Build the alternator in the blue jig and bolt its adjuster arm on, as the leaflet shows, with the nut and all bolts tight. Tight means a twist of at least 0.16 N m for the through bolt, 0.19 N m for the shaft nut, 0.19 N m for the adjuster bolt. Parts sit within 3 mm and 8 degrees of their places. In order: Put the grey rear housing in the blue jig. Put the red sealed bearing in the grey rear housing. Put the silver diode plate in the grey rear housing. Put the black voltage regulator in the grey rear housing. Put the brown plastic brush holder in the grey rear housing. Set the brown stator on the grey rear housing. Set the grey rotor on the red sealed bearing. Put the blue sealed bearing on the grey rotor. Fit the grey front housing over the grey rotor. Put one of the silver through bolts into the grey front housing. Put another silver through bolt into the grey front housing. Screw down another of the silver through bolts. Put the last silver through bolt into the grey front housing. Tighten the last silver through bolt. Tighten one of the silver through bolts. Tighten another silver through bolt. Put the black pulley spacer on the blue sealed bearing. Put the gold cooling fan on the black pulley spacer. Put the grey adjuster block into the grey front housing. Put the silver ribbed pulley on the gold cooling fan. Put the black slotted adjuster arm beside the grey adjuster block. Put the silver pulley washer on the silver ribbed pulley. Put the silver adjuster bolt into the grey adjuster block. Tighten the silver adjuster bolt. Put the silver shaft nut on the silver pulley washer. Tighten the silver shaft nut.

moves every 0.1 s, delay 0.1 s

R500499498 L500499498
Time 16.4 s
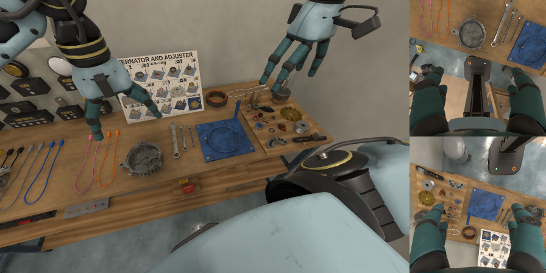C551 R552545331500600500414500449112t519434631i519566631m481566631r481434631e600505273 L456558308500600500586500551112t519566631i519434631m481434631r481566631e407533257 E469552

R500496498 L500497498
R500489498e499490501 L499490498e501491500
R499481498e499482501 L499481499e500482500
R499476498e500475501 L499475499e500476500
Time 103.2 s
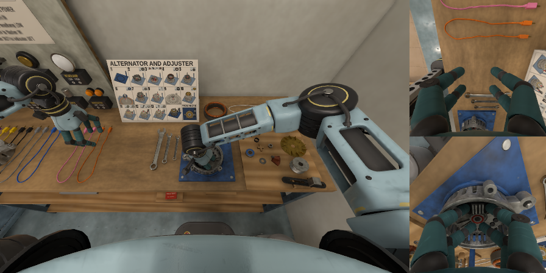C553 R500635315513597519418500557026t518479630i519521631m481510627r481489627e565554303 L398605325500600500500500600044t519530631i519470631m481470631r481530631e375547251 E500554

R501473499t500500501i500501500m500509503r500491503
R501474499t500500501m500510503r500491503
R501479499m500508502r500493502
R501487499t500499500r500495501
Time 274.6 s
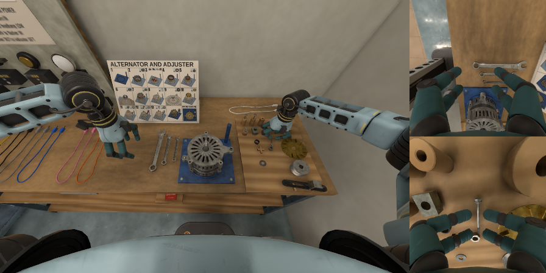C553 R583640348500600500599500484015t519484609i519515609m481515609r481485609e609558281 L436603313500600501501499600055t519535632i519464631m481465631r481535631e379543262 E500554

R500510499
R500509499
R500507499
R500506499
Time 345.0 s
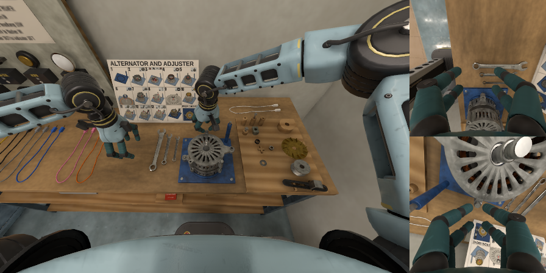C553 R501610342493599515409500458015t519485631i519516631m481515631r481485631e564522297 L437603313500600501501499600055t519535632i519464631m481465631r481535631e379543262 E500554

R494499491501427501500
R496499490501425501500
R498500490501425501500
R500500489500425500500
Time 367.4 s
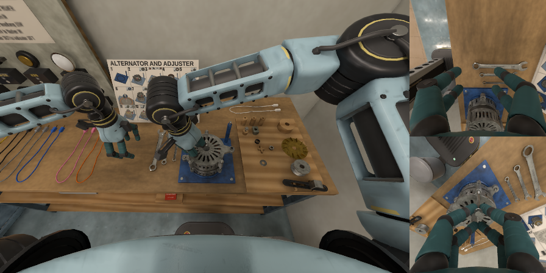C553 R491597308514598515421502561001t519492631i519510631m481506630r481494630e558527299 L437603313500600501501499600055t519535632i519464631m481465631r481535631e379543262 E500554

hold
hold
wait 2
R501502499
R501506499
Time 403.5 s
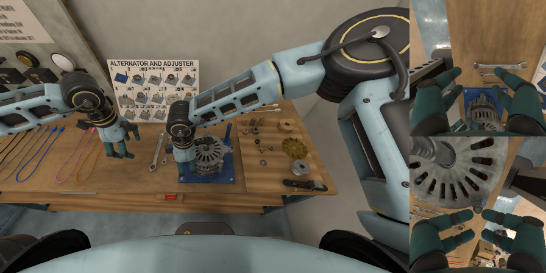C553 R484616303492600497536500407011t519486609i519513609m481513609r481487609e556526299 L437603313500600501501499600055t519535632i519464631m481465631r481535631e379543262 E500554

R511500491500425500500e508515505
R512500493500425500500e506513504
R513500496500426500500e505510503
R513500499500429500500e504508502
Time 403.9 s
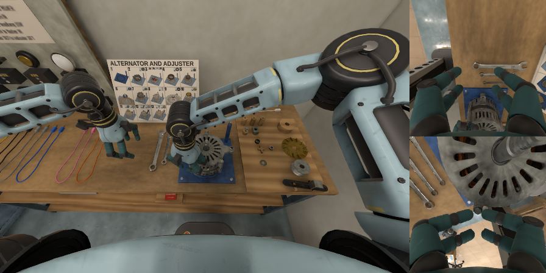C553 R487615300497600492594500466011t519486609i519513609m481513609r481487609e559531301 L437603313500600501501499600055t519535632i519464631m481465631r481535631e379543262 E500554

R511500501500440500500
R508501502500454500500
R505501501500471500500
R503500500500485500500
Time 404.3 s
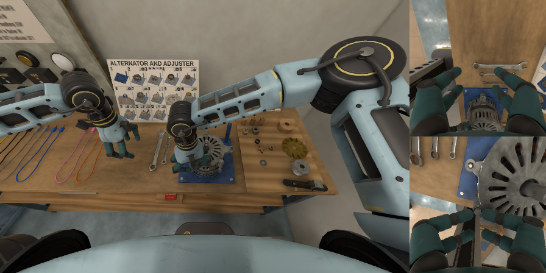C553 R490616300503600492593500536011t519486609i519513609m481513609r481487609e560533302 L437602313500600501501499600055t519535632i519464631m481465631r481535631e379543262 E500554

hold
R501500499500498500500
hold
hold
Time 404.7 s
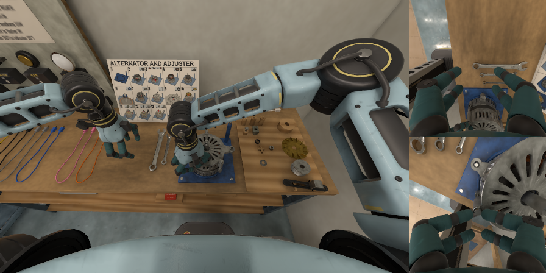C553 R491616301504600493587500549011t519486609i519513609m481513609r481487609e560534302 L437602313500600501501499600055t519535632i519464631m481465631r481535631e379543262 E500554

R501500500500499500500t500505500i500495500m500495500r500504501
R501500500500498501500
Rt500505500i500495500m500495500r500505500
Rt500503500i500500499m500495500r500505500
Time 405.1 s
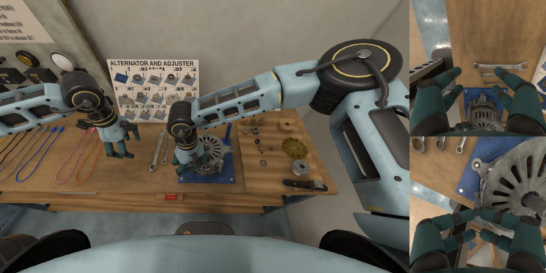C553 R491616301504600493587500550004t519490609i519510610m481510609r481490609e560534302 L437602313500600501501499600055t519535632i519464631m481465631r481535631e379543262 E500554

Rt500499500m500495500r500505500
Rt500502498i500495496m500496497r500503497
hold
Rt500503499i500494498r500503497
Rt500503499
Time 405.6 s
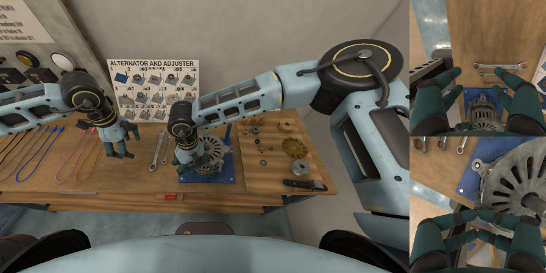C553 R491616301504600493586500550001t519491608i519509608m481506609r481493608e560534302 L437602313500600501501499600055t519535632i519464631m481465631r481535631e379543262 E500554

R501500498500502500500m500497498r500503498
R499501497500513500500i500495498r500504498
R497501496500526500500t500504498i500494497m500496497r500504497
R495501496499542500500
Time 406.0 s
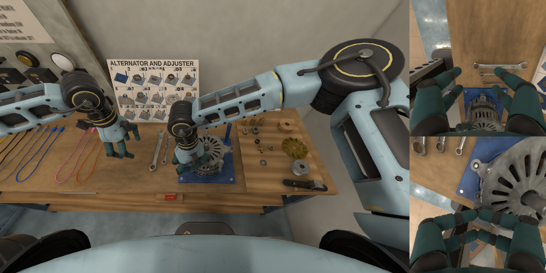C553 R490616301503600493590500544001t519492608i519509609m481506608r481494608e560534302 L437602313500600501501499600055t519535632i519464631m481465631r481535631e379543262 E500554

R492501496499555500500t500504497i500493496m500495496r500505496
R490501497499563500500
R490501499499567500500t500505496i500492495m500494495r500506495e492489497
R490501501499567500500e493489497
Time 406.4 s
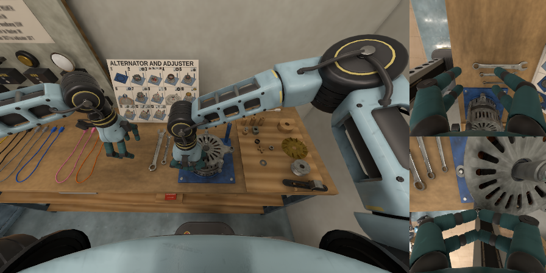C554 R487616300498600492599501485000t519492608i519509609m481506608r481494607e560533301 L437602313500600501501499600055t519535632i519464631m481465631r481535631e379543262 E500554

R490501503499568500500t500506496i500490494m500493495r500507495e491487496
R491501505500568500500
R492501506500568500500t500507495i500489493m500492494r500508494
R493501508500568500500
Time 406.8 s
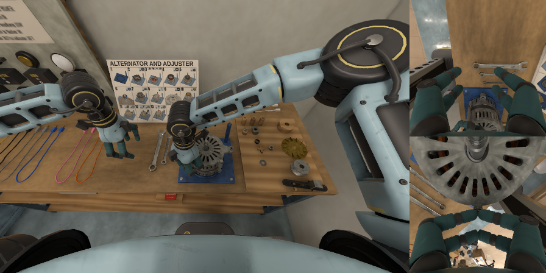C553 R484616302493600495561500420000t519492608i519509608m481506607r481495607e557528300 L436603313500600501501499600055t519535632i519464631m481465631r481535631e379543262 E500554

R495501509500568501500i500488492m500491493r500509493
R497501510500568501500
R499501510500568501500t500508493i500487491m500490492r500510492
R501501510500568500500
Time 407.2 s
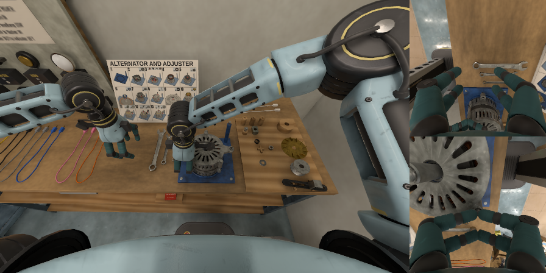C553 R483616306491600501488500401000t519492608i519509608m481505607r481495607e554523298 L436603313500600501501499600055t519535632i519464631m481465631r481535631e378543263 E500554

R503501509500566500500t500509493i500486490m500489491
R504501508500559500500r500511491
R504501506500549500500
R503501504500532500500t500510492i500485489m500488490r500512490
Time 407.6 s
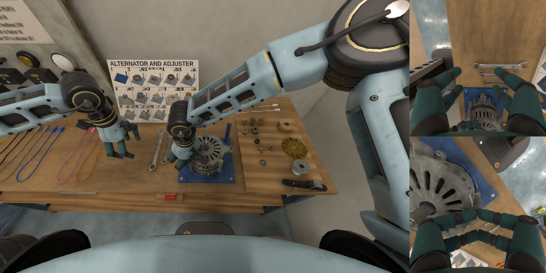C553 R485616309494600506426500433000t519492608i519508608m481505607r481495607e550517295 L436603313500600501501499600055t519535632i519464631m481465631r481535631e379543263 E500554

R501501502501517500500
Rt500511491i500484488m500487489r500513489
hold
R499501501i500483487m500486488r500514488
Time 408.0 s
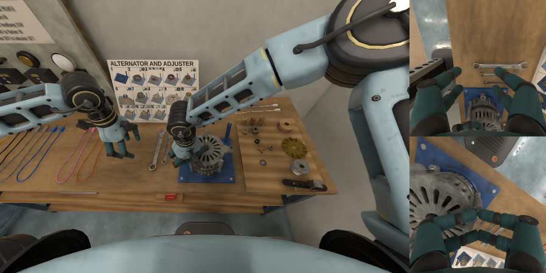C553 R486616309496600507414500449000t519492608i519508609m481505607r481495607e548515294 L436603313500600501501499600055t519535632i519464631m481465631r481535631e379543263 E500554

Rt500512490i500483486m500486487r500514487
Rt500506495i500491494m500492494r500508494
Rt500500499i500501500m500501500r500499500
Rt500498500i500502500m500502500r500498500
Rt500496500i500505500m500504500r500496500
Rt500495500
Rt500496501
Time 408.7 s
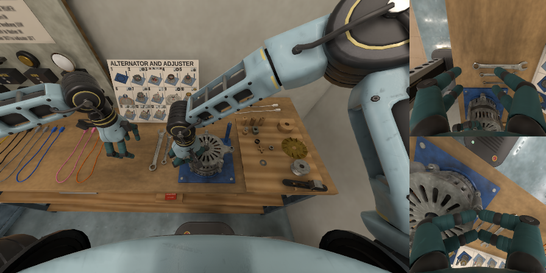C553 R486616309496600508414500450003t519490608i519510608m481508608r481493607e548515293 L437603313500600500501500600055t519535632i519464631m481465631r481535631e379543263 E500554

Rm500503500r500497500
Rt500500501m500503501r500497501
R501499499500496501500m500503501r500496501
R499499498500490500500m500503501r500497501
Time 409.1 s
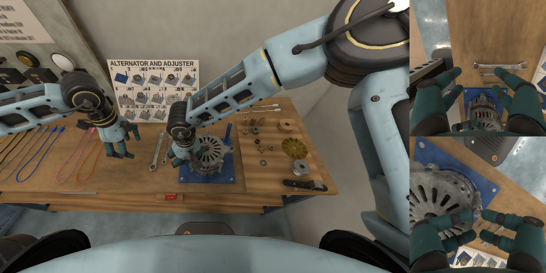C553 R486616309496600508414500450010t519486609i519513608m481511608r481490607e548515293 L437603313500600501501499600055t519535632i519464631m481465631r481535631e379543262 E500554

R498498497500476500500i500501501r500498501
R496498494500459500500
R495499492500444500500
R495500489500434500500
